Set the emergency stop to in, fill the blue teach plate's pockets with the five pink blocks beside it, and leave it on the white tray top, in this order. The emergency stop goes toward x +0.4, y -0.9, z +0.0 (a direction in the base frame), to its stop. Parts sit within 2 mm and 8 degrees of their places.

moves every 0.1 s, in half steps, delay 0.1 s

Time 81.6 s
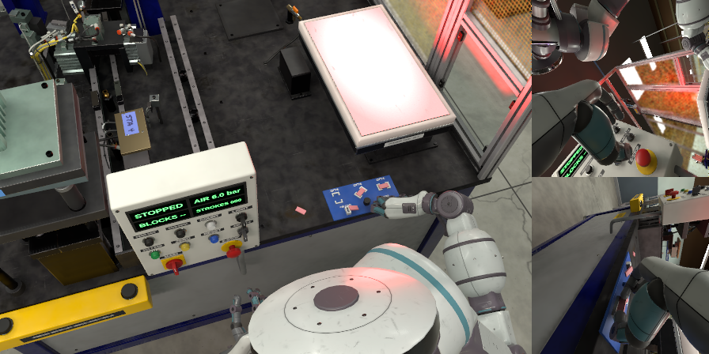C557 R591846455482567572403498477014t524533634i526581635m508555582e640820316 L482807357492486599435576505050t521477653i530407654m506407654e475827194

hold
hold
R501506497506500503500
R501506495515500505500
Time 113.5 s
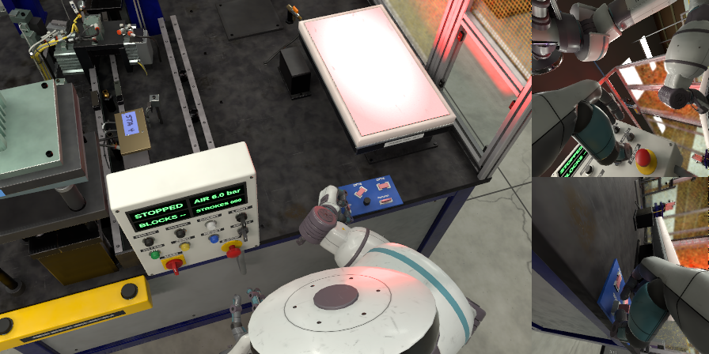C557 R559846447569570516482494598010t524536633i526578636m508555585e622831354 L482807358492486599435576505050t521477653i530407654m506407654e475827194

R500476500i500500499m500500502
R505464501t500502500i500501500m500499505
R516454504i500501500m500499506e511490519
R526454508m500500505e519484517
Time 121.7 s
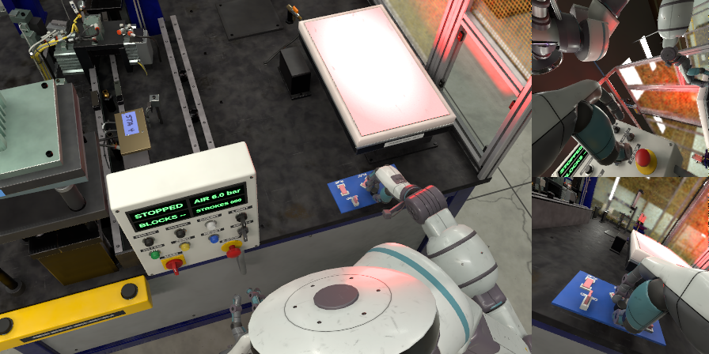C557 R580827452482596522478474594011t521542653i534573655m509573654e650811319 L482807358492486599435576505050t521477653i530407654m506407654e475827194

R534394522
R528396532
R524402546
R519410558
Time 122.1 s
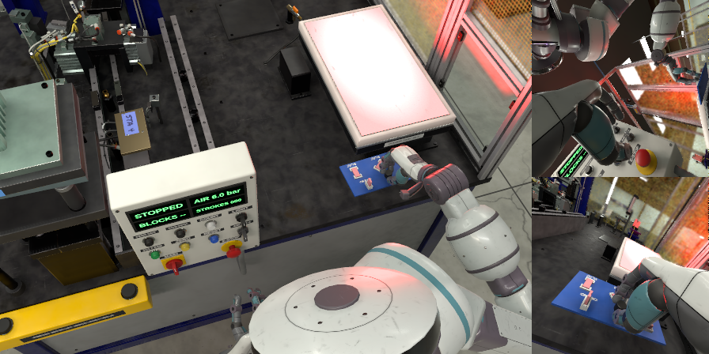C557 R587807456482596522478474594011t521542653i534573655m509573654e658803328 L482807358492486599435576505050t521477653i530407654m506407654e475827194

R515422574
R511436588
R508454599e509460601
R509470603e505460594
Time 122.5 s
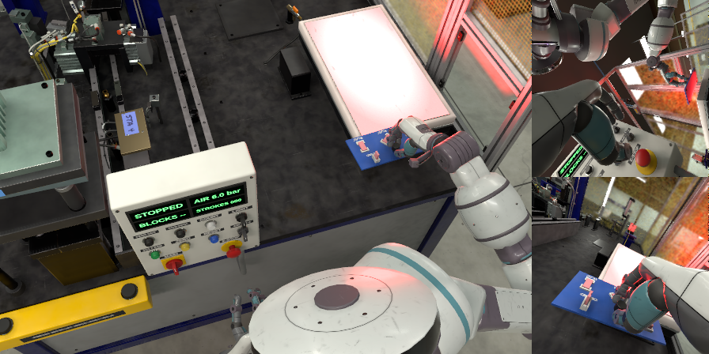C557 R590791470482596522478475594011t521542653i534573654m509573654e663795347 L482807358492486599435576505050t521477653i530407654m506407654e475827194

R510484605
R509492608
R510500610
R510508610
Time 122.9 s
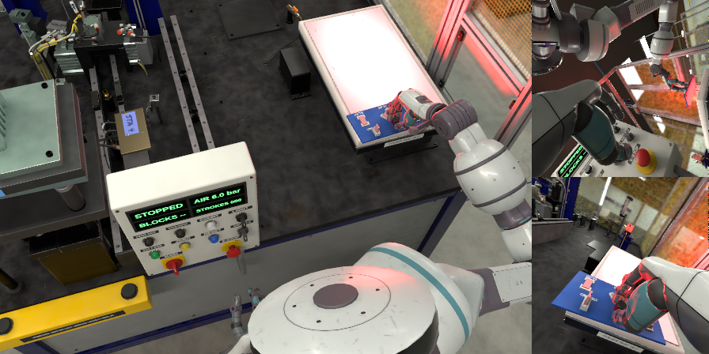C557 R592787492482596521478475594011t521542653i534573654m509573654e663787366 L482807358491486599435576505050t521477653i530407654m506407654e475827194

R511516609
R512520606e486464568
R511522604e487458565
R513524599
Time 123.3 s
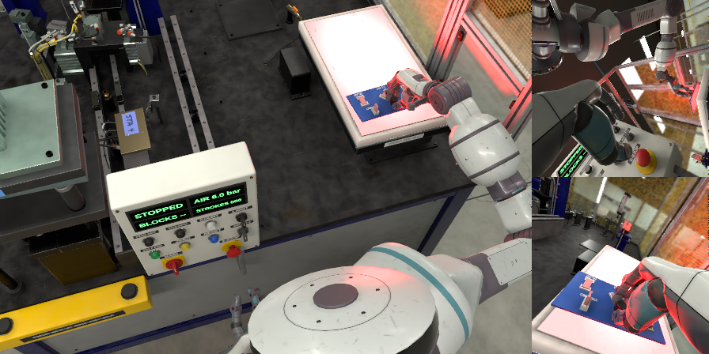C557 R594790514481596521478475594011t521542653i534573654m509573654e661780381 L482807358491486599435576505050t521477653i530407654m506407654e475827194

R510526582t505532487
R509528560
R504524535
R502522512
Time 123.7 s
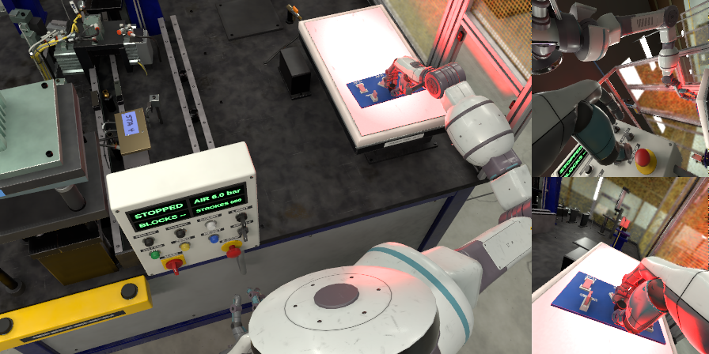C557 R596795531482596521478475594011t521542653i534573654m509573654e658772393 L482807358491486599435576505050t521477653i530407654m506407654e475827194

R501516502
R501508497
hold
R499504498
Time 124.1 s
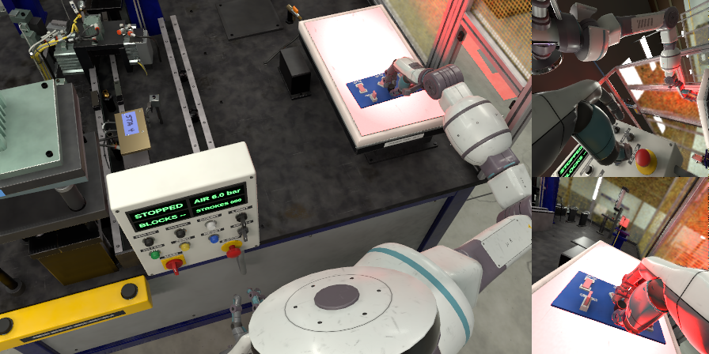C557 R597799534482596522478474594011t521542653i534573654m509573654e657773393 L482807358492486599435576505050t521477653i530407654m506407654e475827194

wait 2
R500506500t503516495i498491497m499491496
Rt500499500i500499500m500499500
Ri500501500m500501500
Rt500499500
Ri500501500m500501500
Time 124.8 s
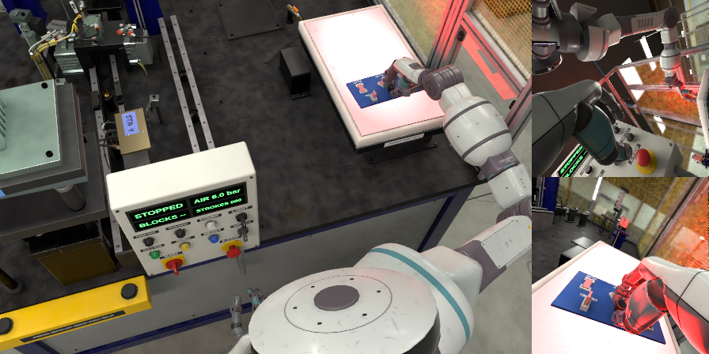C557 R597799534482596523478474594014t521540653i535574655m509574655e657773393 L482807357492486599435576505050t521477653i530407654m506407654e475827194

Rt500499500m500501500
Rt500496500i500505500m500505500
Rt500491500i500509499m500510499
Rt501486500i499512499m500513499
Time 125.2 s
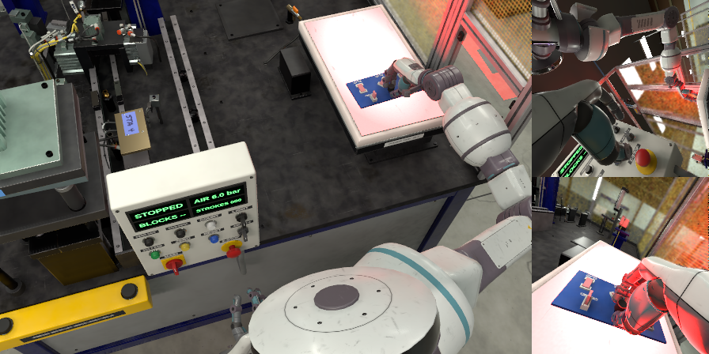C557 R597799534482596522478474594017t521539653i535576655m509576655e657773393 L482807358492486599435576505050t521477653i530407654m506407654e475827194

Rt501485501i499508500m500508500
Rt501486501i499503500
Rt500488501m500499500
R499502498m500499500
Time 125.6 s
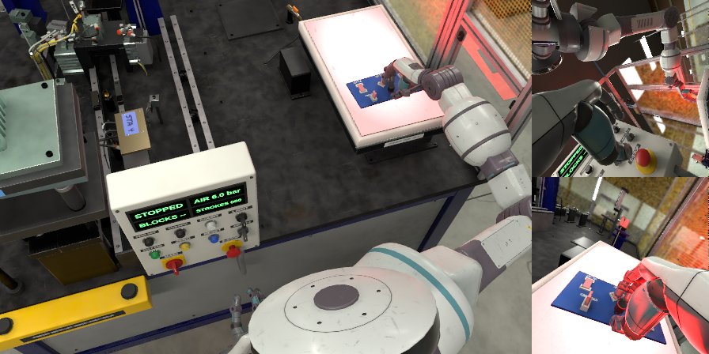C557 R597799534481596523478474594036t522531652i534587654m509588654e657773393 L482807358492486599435576505050t521477653i530407654m506407654e475827194

R500492500t500500501
R502476499t500506500
R503460498t500507500
R515446487t500498500i500507500m500507500
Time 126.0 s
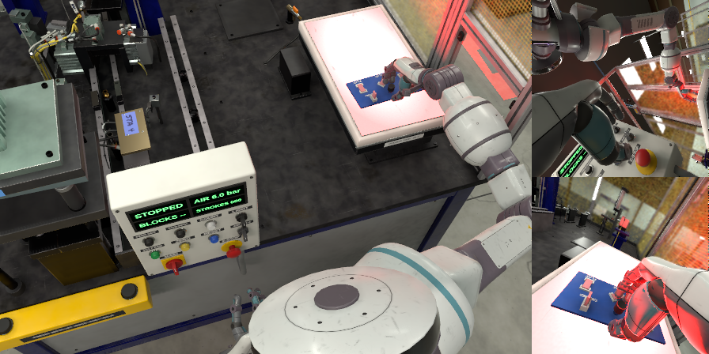C557 R597798534481596522478474594044t522523653i533587654m509587654e657773393 L482807358492486599435576505050t521477653i530407654m506407654e475827194

R535436473t500492500i500510500m500510500
R554434458t500491500i500510500m500510500
R567432448497500499500
R562442451e517508465
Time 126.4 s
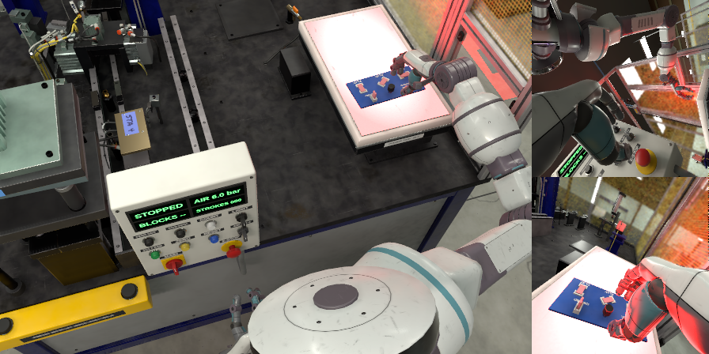C557 R603786529482596523478473594055t522520653i534596654m509596654e659774390 L482807358492486599435576505050t521477653i530407654m506407654e475827194

R546460464e513504474
R524480482e508500486
R510494494
hold
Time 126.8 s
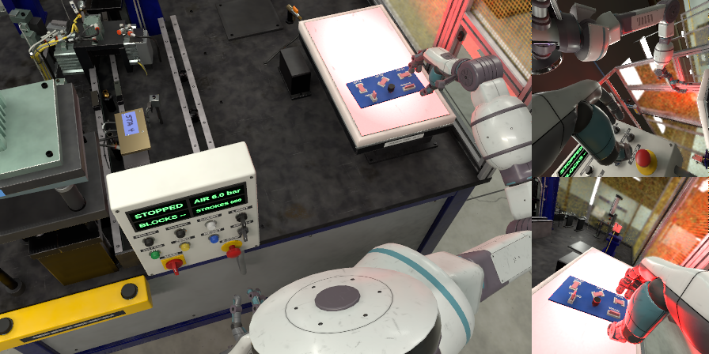C557 R612777521482596522478474594059t522518653i534598654m509598654e661775384 L482807357492486599435576505050t521477653i530407654m506407654e475827194

hold
hold
hold
hold
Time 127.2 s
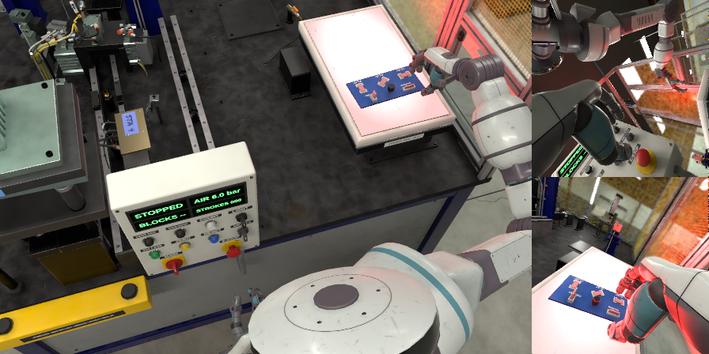C557 R613777521482596522478475594059t522518653i534598654m509598654e661775384 L482807358492486599435576505050t521477653i530407654m506407654e475827194

hold
hold
hold
hold
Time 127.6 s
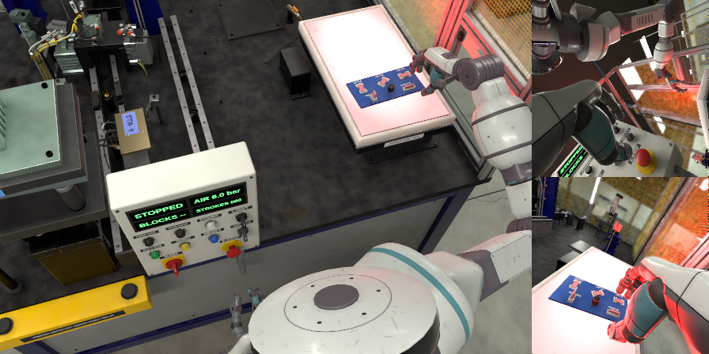C557 R613777521482596522478475594059t522518653i534598654m509598654e661775384 L482807358492486599435576505050t521477653i530407654m506407654e475827194

hold
hold
hold
hold
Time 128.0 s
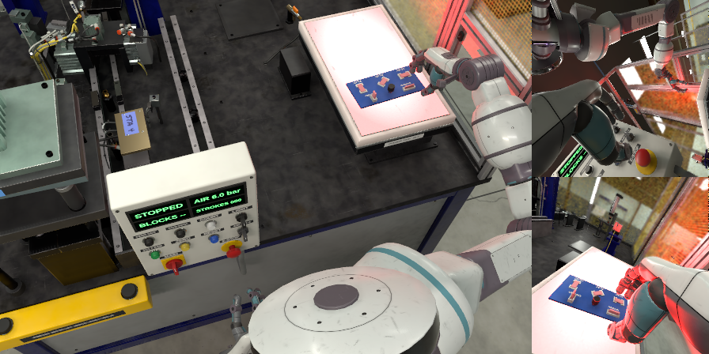C557 R613777521482596522478475594059t522518653i534598654m509598654e661775384 L482807358492486599435576505050t521477653i530407654m506407654e475827194

done
